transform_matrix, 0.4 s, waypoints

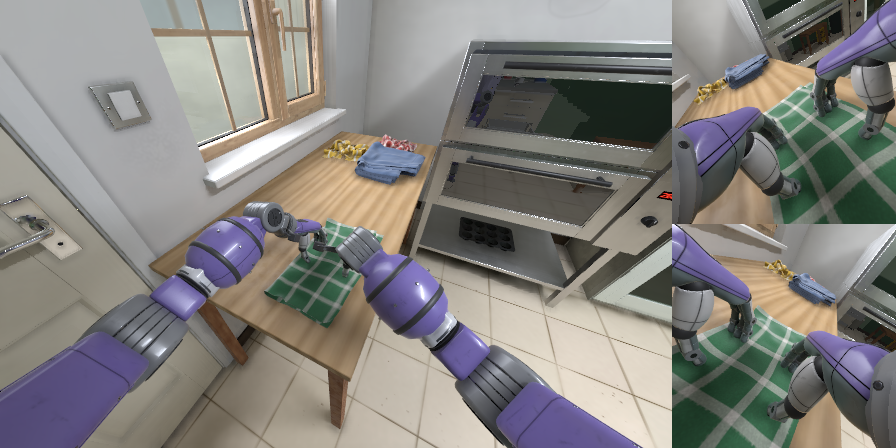R 593 -37 817, 9 13 -99, 95 -32 5, 58, tips 15 11 124, 21 84 126, 4 84 125, -13 83 122. L 640 63 817, -5 -15 -99, -83 56 -4, 57, tips 15 -11 124, 21 -83 125, 4 -83 125, -13 -82 122. Base. Head 0 40. Camera 173 0 1315, 77 0 -64, 0 -100 0
right matrix: 0.307 0.947 0.094 0.593 0.939 -0.318 0.135 -0.037 0.158 0.047 -0.986 0.817; gripper: 0.058; thumb: 0.015 0.011 0.124; index: 0.021 0.084 0.126; middle: 0.004 0.084 0.125; ring: -0.013 0.083 0.122
left matrix: -0.561 -0.826 -0.055 0.640 -0.813 0.562 -0.154 0.063 0.158 -0.041 -0.987 0.817; gripper: 0.057; thumb: 0.015 -0.011 0.124; index: 0.021 -0.083 0.125; middle: 0.004 -0.083 0.125; ring: -0.013 -0.082 0.122
base: 0.000 0.000 0.000
head: 0.002 0.698

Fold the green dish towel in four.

right matrix: 0.305 0.946 0.105 0.593 0.940 -0.317 0.127 -0.037 0.153 0.060 -0.986 0.816; gripper: 0.008; thumb: 0.017 0.046 0.117; index: 0.021 0.062 0.123; middle: 0.004 0.070 0.123; ring: -0.013 0.075 0.122
left matrix: -0.561 -0.827 -0.044 0.640 -0.814 0.560 -0.154 0.063 0.152 -0.051 -0.987 0.816; gripper: 0.009; thumb: 0.017 -0.045 0.117; index: 0.020 -0.063 0.122; middle: 0.005 -0.070 0.123; ring: -0.013 -0.074 0.122
head: 0.002 0.697
